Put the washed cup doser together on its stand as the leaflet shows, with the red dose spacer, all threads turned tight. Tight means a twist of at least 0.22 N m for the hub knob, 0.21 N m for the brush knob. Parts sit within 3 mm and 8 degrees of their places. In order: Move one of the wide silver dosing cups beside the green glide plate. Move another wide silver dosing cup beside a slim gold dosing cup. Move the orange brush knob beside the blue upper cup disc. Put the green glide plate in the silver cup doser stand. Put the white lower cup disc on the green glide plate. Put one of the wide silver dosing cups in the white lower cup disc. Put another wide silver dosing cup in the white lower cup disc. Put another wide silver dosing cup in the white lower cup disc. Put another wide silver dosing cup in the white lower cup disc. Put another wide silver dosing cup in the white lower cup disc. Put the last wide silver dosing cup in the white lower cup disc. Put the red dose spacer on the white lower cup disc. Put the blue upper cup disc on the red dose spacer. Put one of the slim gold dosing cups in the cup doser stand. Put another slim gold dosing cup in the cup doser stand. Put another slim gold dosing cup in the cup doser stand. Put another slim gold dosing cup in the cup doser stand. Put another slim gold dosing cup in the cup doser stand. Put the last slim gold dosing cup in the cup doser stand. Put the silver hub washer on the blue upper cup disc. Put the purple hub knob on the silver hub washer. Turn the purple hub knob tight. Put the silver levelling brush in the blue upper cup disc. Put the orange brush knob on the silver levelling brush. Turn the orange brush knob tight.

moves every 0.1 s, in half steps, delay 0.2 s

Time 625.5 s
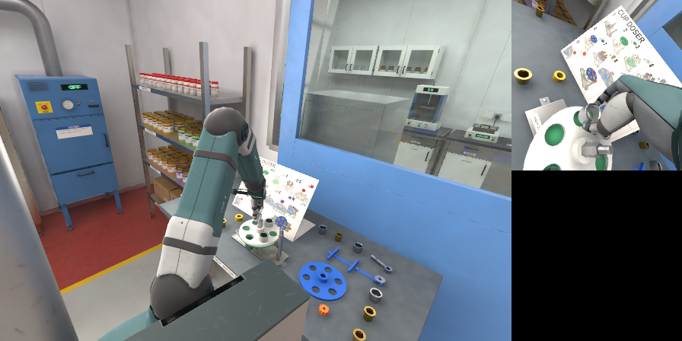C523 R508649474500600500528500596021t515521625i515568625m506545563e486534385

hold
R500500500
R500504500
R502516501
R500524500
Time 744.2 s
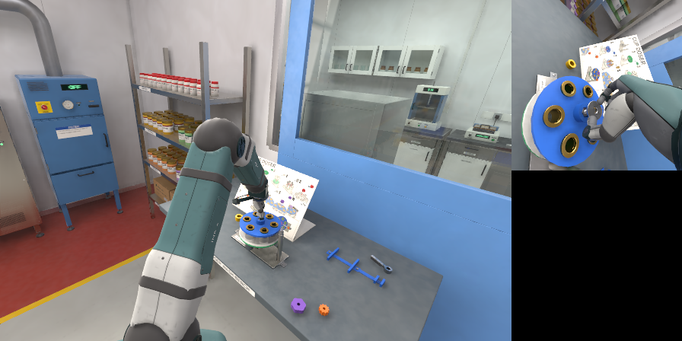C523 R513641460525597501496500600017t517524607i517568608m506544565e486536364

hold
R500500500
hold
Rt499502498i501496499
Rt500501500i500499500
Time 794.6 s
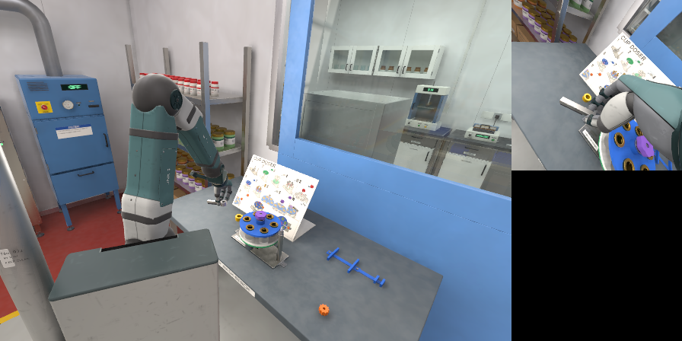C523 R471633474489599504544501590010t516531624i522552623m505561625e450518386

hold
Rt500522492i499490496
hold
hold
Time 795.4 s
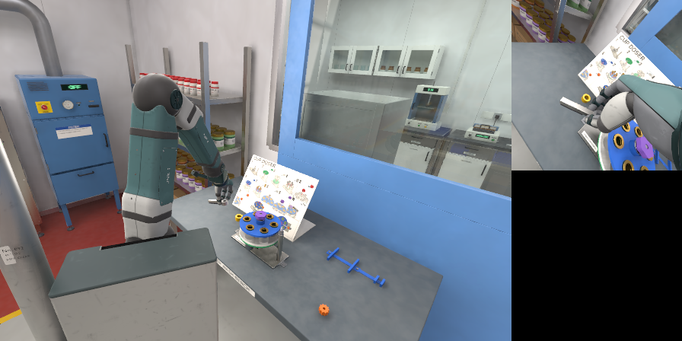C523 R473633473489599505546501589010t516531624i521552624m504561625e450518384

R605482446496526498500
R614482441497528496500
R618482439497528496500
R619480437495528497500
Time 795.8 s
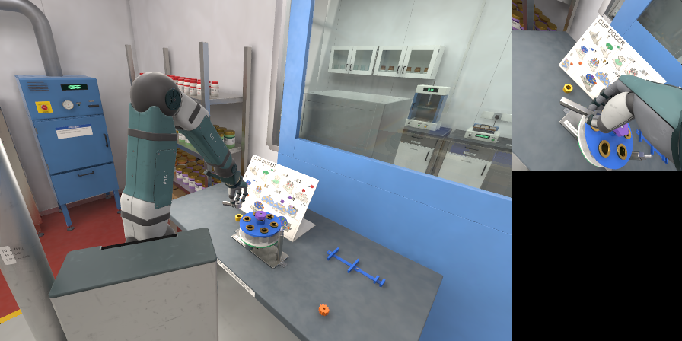C523 R489630465490599504558502581010t516531624i521552624m504561625e451517380

R619480437495528497500
R618484439495526497500
R610500441495522497500
R593518449496520498500
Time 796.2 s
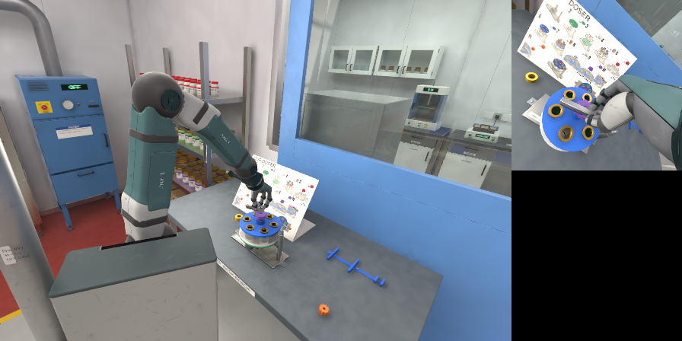C523 R513626452492600504573503568010t516531624i521552624m504561625e453517377

R558534466
R528540482499504497500
R509528491t499522492i499491496m501489495
R504510495
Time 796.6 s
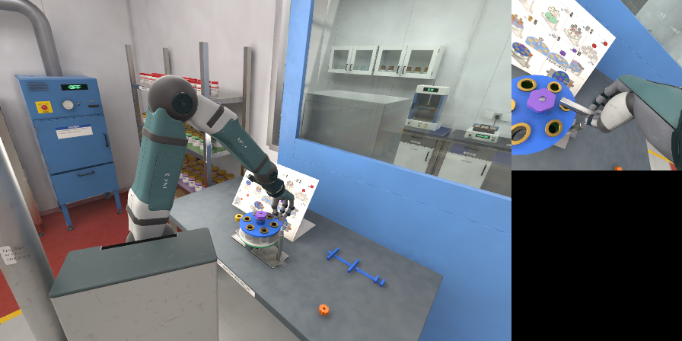C523 R531630443493600502582504557010t516531624i521552624m504561625e462519381

hold
hold
hold
hold
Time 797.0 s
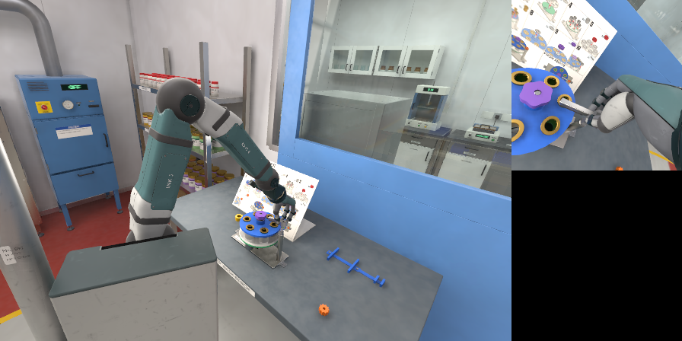C523 R532633442494600502582504557010t515531624i521552624m506561625e463519381

R495500502504504500500
R491502505509508500500
hold
R497502501
R499510502
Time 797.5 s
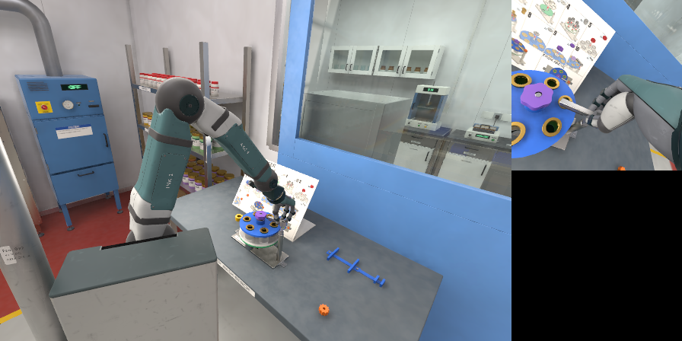C523 R531633443495600506584501554010t515531624i521552624m506561625e462519381

R499520502
R500524500
R500522500
R500512500
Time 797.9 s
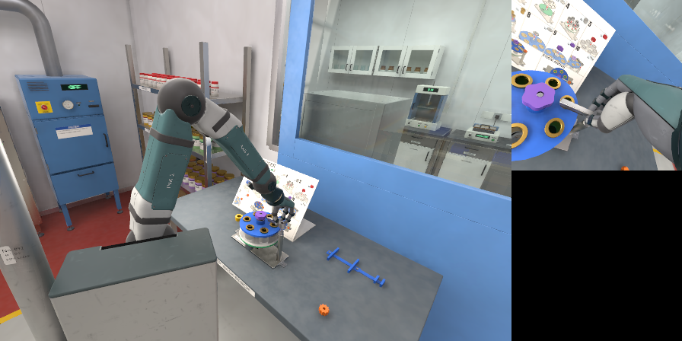C523 R531635443494600506584501554010t515531624i521552624m506561625e464520382

hold
hold
R500500500
R500504500
R500508500
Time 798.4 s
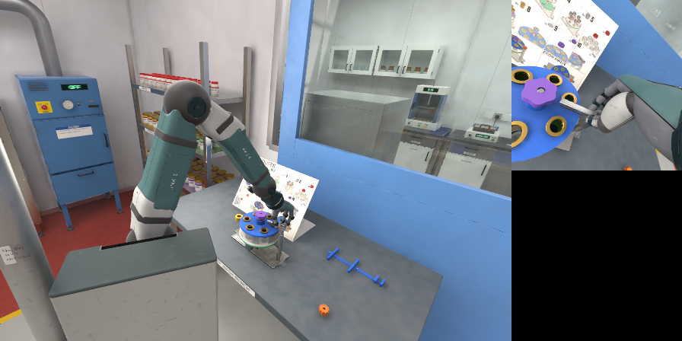C523 R531638443494600506584501554010t515531624i521552624m506561625e466520384

R500510500
R500512500
R500512500t501522492i500492496
R498514499
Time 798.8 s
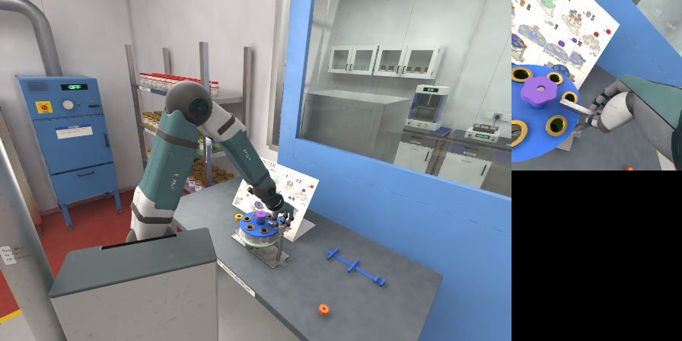C523 R531640443495600506584501554010t515531624i521552624m506561625e467521385

R500498500 B500500500
hold
hold
hold
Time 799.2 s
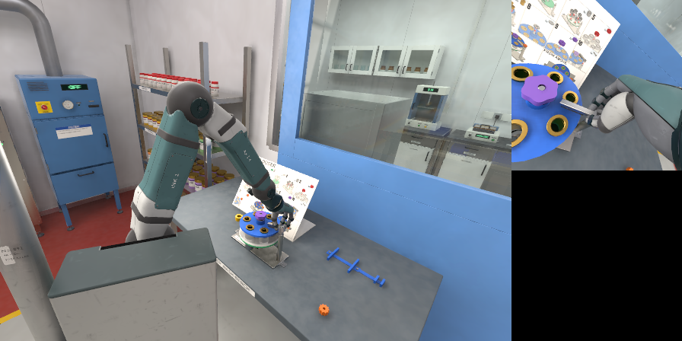C523 R531640443495600506584501554010t515531623i521552623m506561625e467521385

hold
hold
hold
R501500498
R502500496500502500500
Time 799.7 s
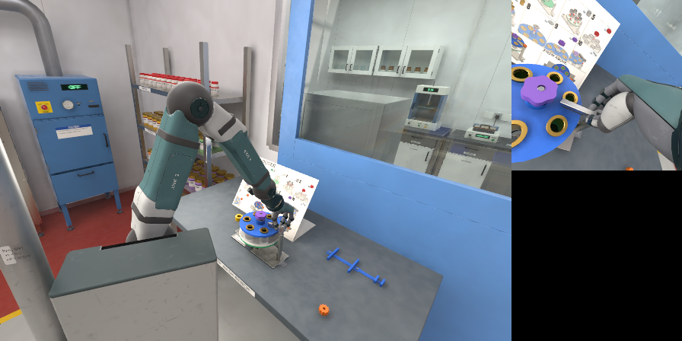C523 R531640443494600506584501554010t515531623i521552623m506561625e467521385

R501504498
R501506498
R501508498500500500500t502522492i499492497m499489495
R501512498
R500500500
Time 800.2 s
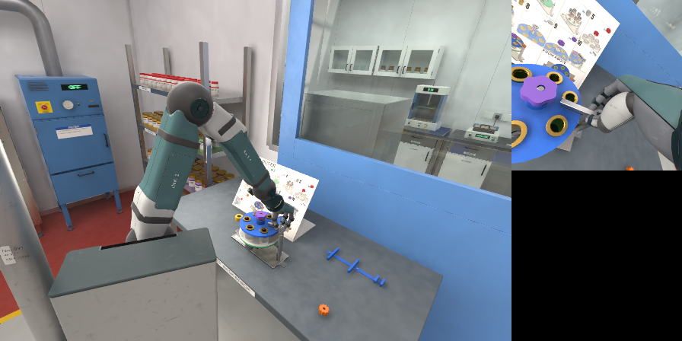C523 R531641443495600507584501554010t516531624i521552623m506561625e467521385

R501498498
hold
hold
hold
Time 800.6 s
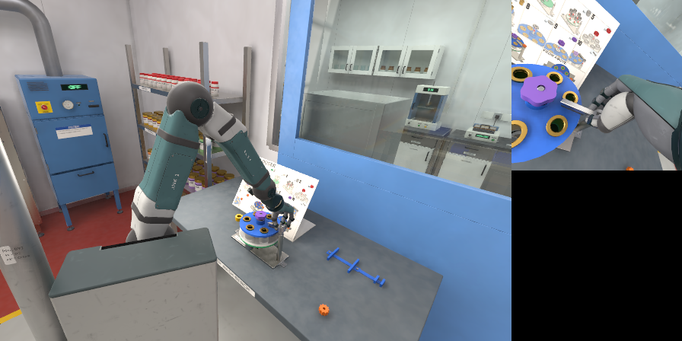C523 R531640443495600506584501554010t516531624i521553624m505560624e467521385

hold
hold
R501502498
hold
R501504498
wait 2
R501500498
hold
R502500501
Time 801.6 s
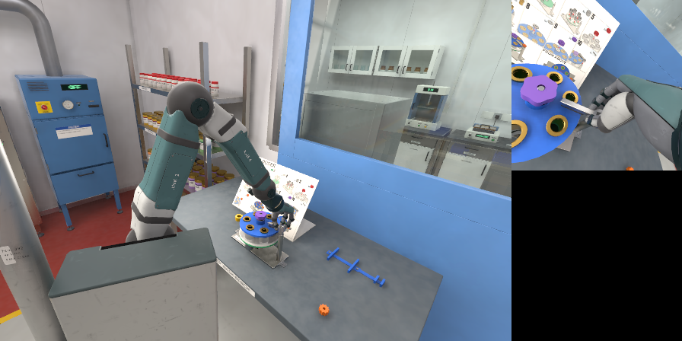C523 R531641443495600507584501554010t516531624i521553624m505560624e467521385

R503498499
R504498497
R502500496
R503502499
R503504499
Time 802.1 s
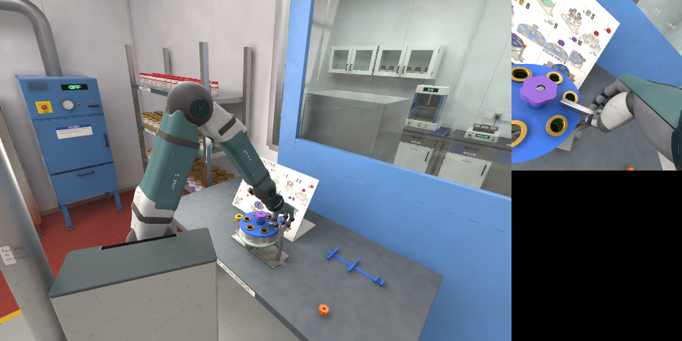C523 R531640443494600506584501554010t516531624i521553624m505560625e467521385

R502504501
R502506501
hold
hold
R501504498
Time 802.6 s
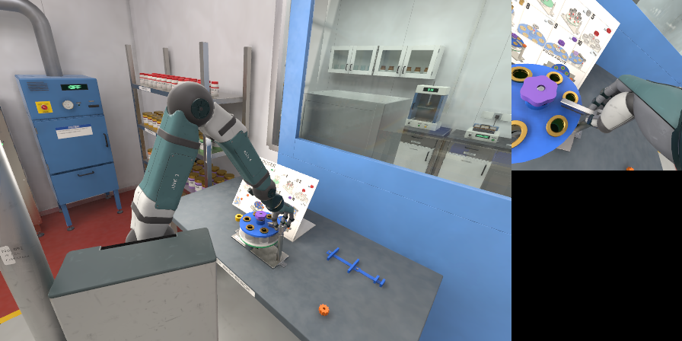C523 R531641443495600507584501554010t516531624i521553624m505560624e467521385

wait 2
R501502498
R500500496
R501500498
hold
R500502500
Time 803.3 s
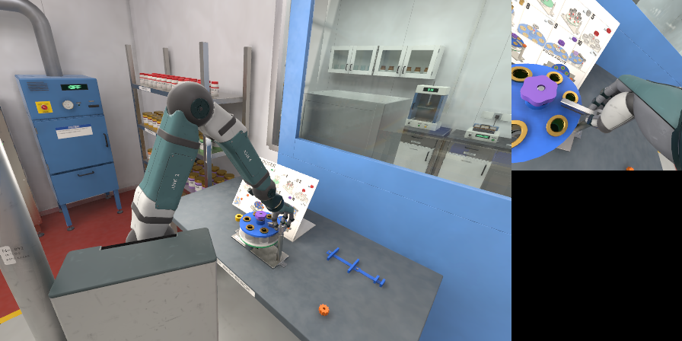C523 R531641443495600507584501554010t516531624i521553624m505560624e467521385

R500504500
hold
R501504498
R499502497
hold
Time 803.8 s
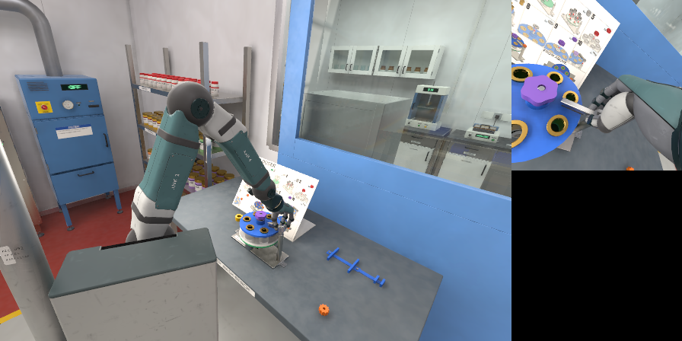C523 R531641443495600507584501554010t516531623i521553624m505560624e467521385

R500502500
hold
R500504500
hold
R500506500i499493497m499489494
hold
R502502501
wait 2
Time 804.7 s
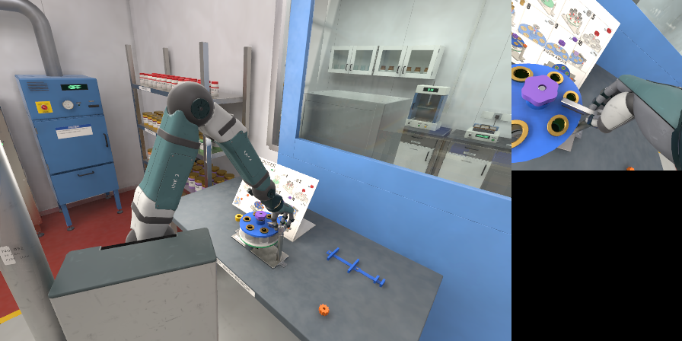C523 R530641443494600507584501554010t515531623i521553624m504560624e467521385

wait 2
R501504498
R502502501
R504500500
hold
R504502500
R504504497
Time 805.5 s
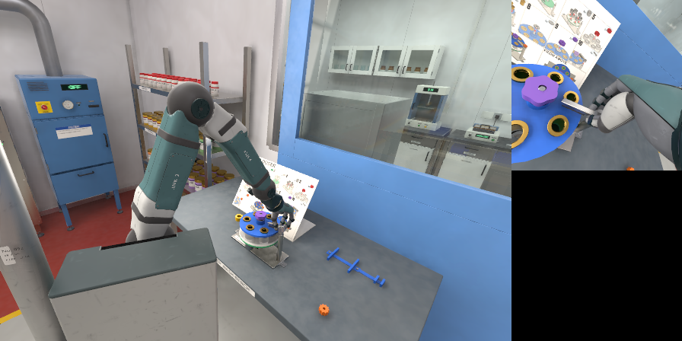C523 R531641443494600506584501554010t515531623i521553624m504560624e467521385

hold
R503504499
R507502499
R505500498
R502502496
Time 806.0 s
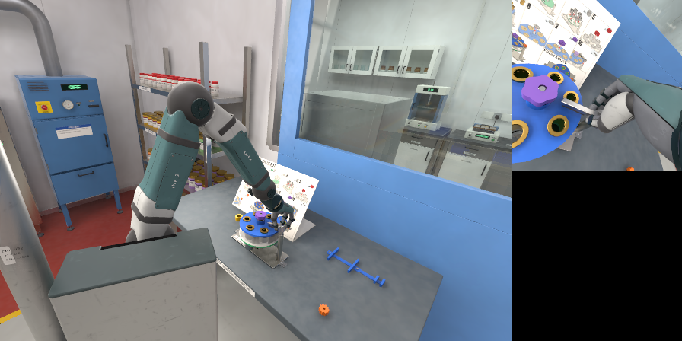C523 R531641443494600506584501554010t515531623i521553624m504560624e467521385

hold
R503504499
hold
R504504497
R506502496
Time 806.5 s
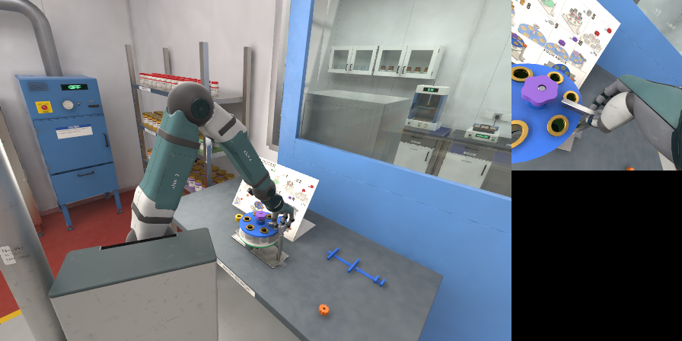C523 R531641443494600506584501554010t515531623i521553624m504560624e467521385

hold
R504502497
R501502498
hold
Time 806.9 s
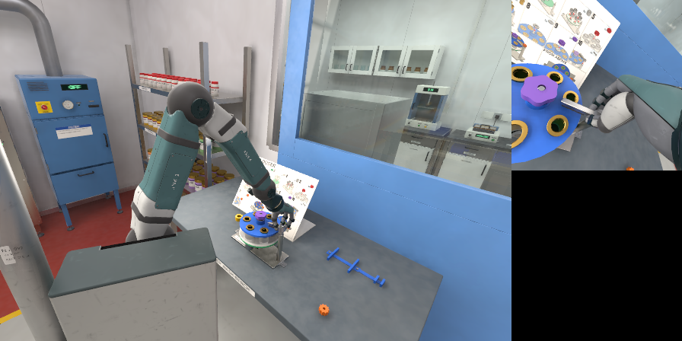C523 R531641443494600506584501554010t515531623i521553624m504560624e467521385

hold
R504502495
R505500494
R505500494
R506498492
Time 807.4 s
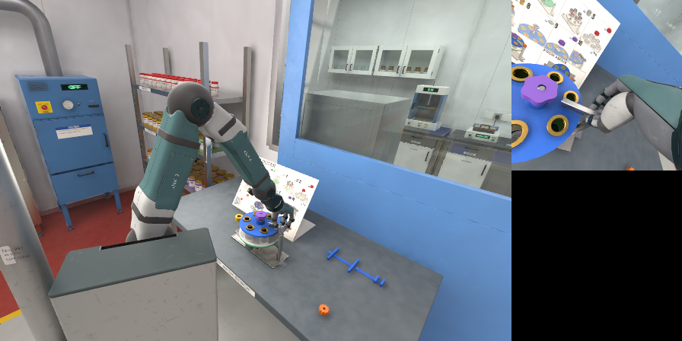C523 R531641443495600506584501554010t515531623i521553624m504560624e467521385

R503498493
R502500496
R501502498
hold
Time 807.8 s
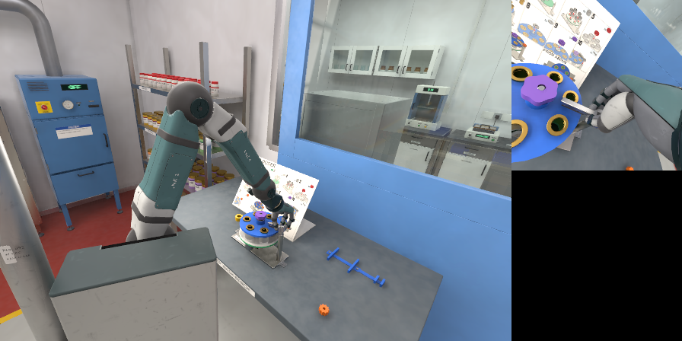C523 R531641443495600506584501554010t516531623i521553624m504560624e467521385

R502504496
hold
R503502495
R501500494t501522492m501489496
R500502496
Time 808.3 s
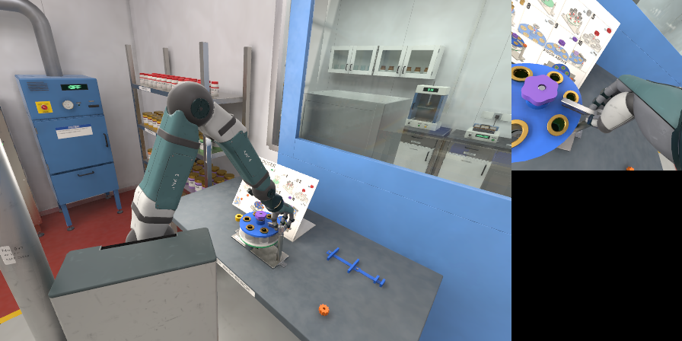C523 R531641443495600507584501554010t515532623i521553624m504560624e467521385

R499502497
R501504498
R501506498
hold
R499504497
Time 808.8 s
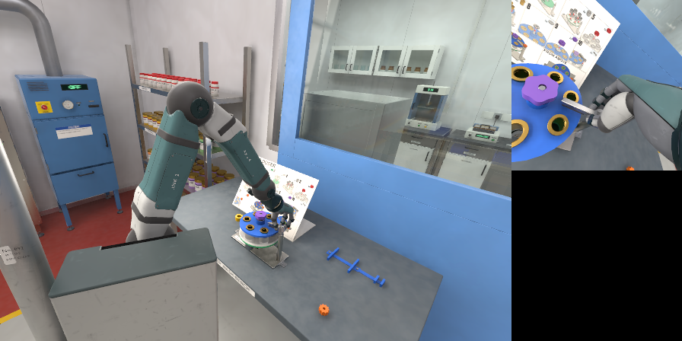C523 R530641443495600507584501554010t515532623i521554624m504561624e467521385

R498502495
hold
R498498499
R498500499
hold
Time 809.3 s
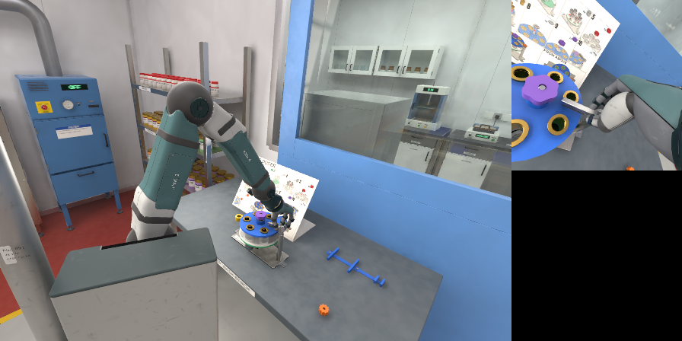C523 R530641443495600507584501554010t515533623i521554624m504561625e467521385

R499504497
R500504500
R500504500
hold
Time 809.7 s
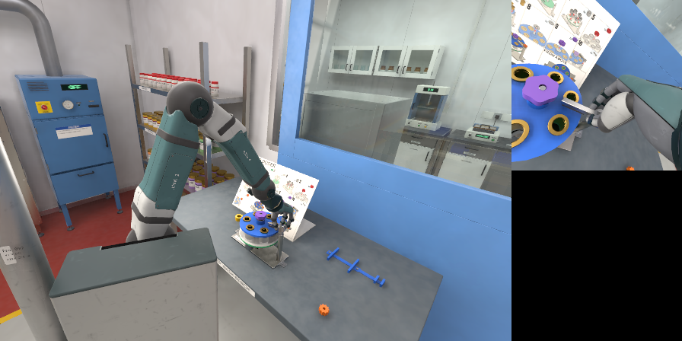C523 R530641443495600507584501554010t515533623i521554624m504561625e467521385

R500502500
R499500502
hold
R503498504
hold
R503502504
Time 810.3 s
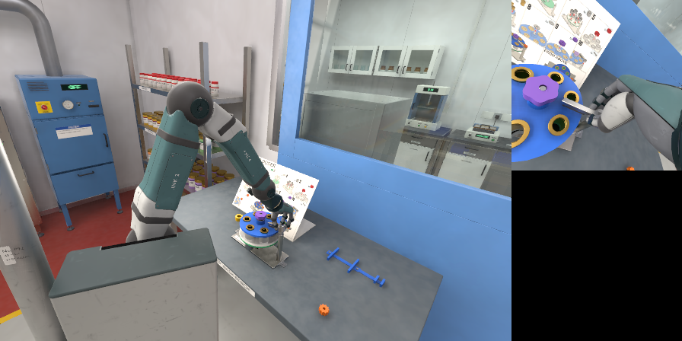C523 R530641443494600507584501554010t514533623i521554624m504561625e467521385

R500504500
hold
R500504500
R500506500
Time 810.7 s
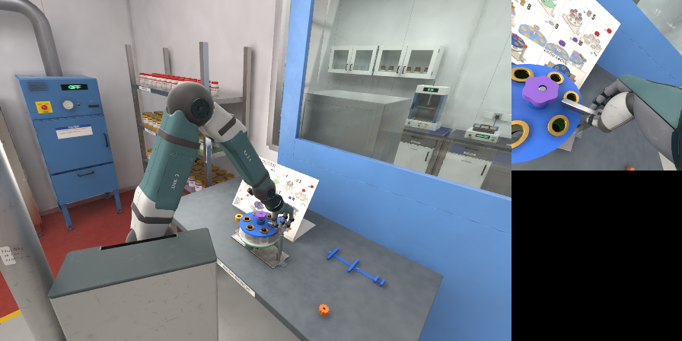C523 R530641443494600507584501554010t514533623i521554624m504561625e467521385

hold
R502502501
R504500502
hold
R503502499
Rt504521492i499491496m501488494
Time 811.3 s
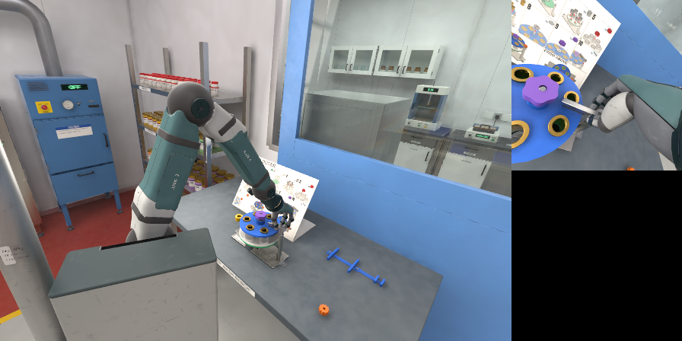C523 R530641444494600507584501554010t514533623i521554624m504561625e467521385

R503504499
hold
R504502500
R504500500
hold
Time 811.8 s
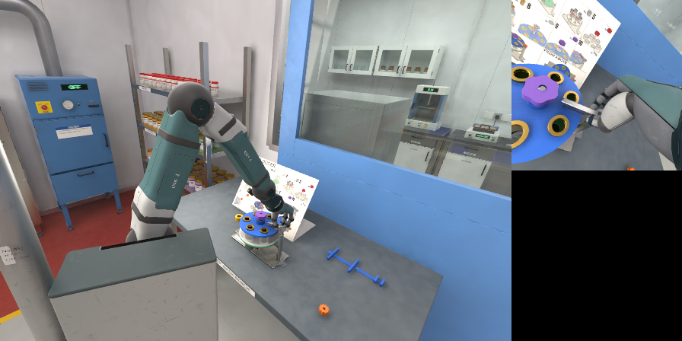C523 R531641444494600507584501554010t514532623i520553624m505561624e467521385

R503502499
R503504499
hold
R503504499
R505502498
hold
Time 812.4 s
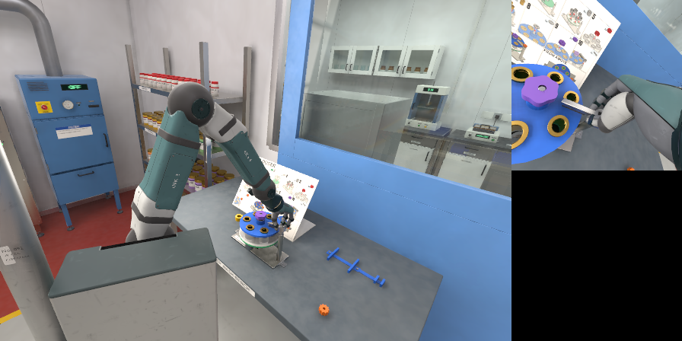C523 R531641444494600507584501554010t514532623i520553624m506561624e468521385

R504502497
R501502498
hold
Rt505521492i500492497
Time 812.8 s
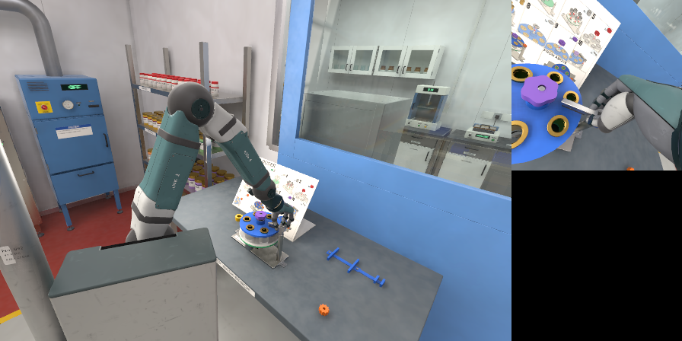C523 R531641444494600506584501554010t514532623i520553624m506561624e467521385

R504502497
R504500495
hold
R502502496
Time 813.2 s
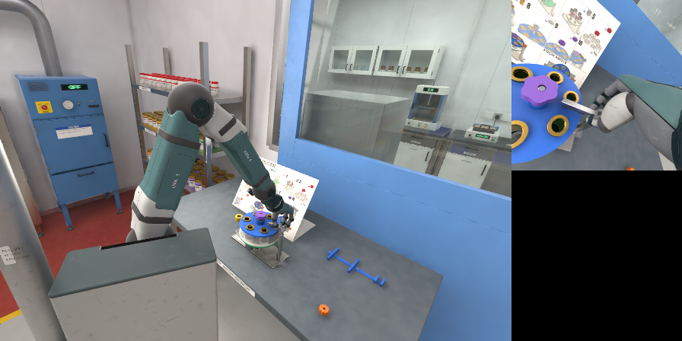C523 R531641443494600506584501554010t515532623i520554624m506561624e467521385

R501504498
hold
R504504497
hold
R503502495
hold
R502502496
R501502498
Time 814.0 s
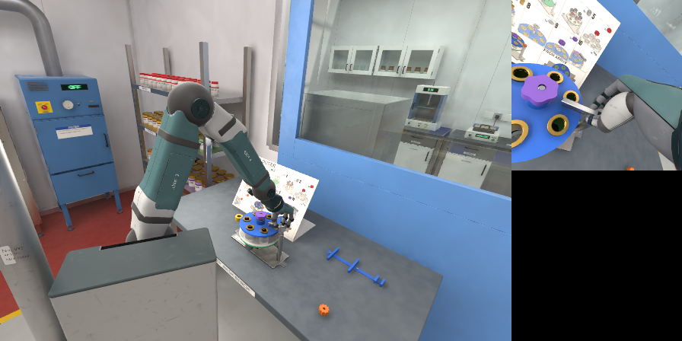C523 R531641443495600506584501554010t515532623i520554624m506561624e467521385

R501504498
hold
R503502495
R502500496
hold
R501502498
R503504499
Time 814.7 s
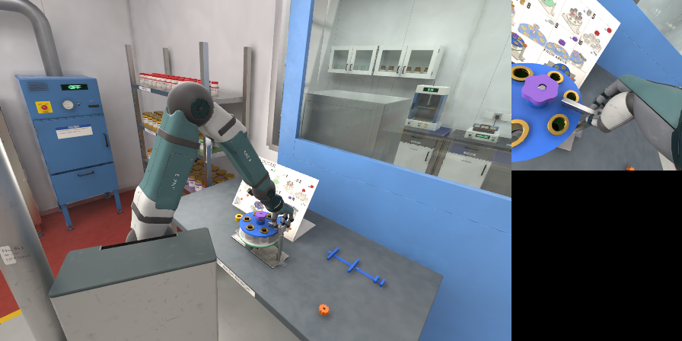C523 R530641443494600506584501554010t516532623i520554624m506561624e467521385

R503506499
R504504497
R503502495
R502502496
hold
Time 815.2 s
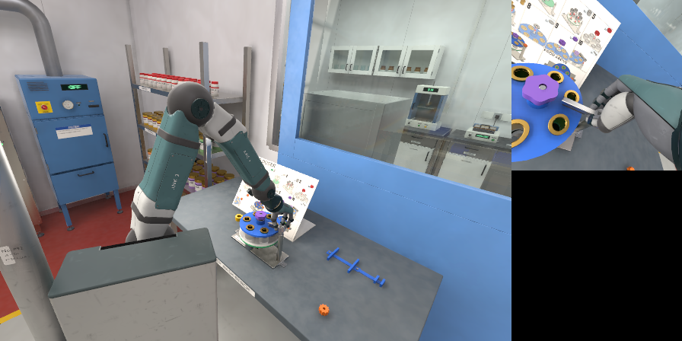C523 R530641443495600507584501554010t516532623i520554624m506560624e467521385

R501502498
hold
R501504498
R502504496
R500500496
hold
R501502498
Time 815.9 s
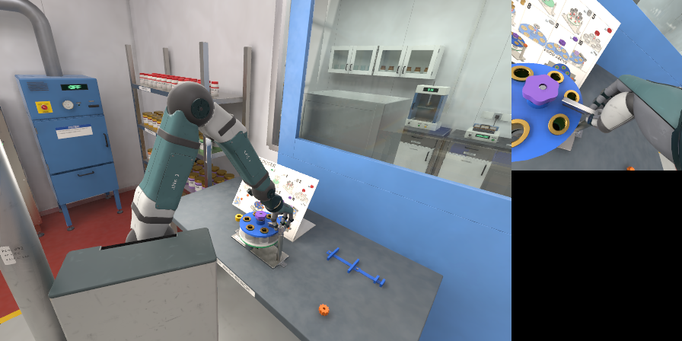C523 R530641443495600507584501554010t516533623i520554624m506561624e467521385

R501504498
hold
R501506498
R500504496
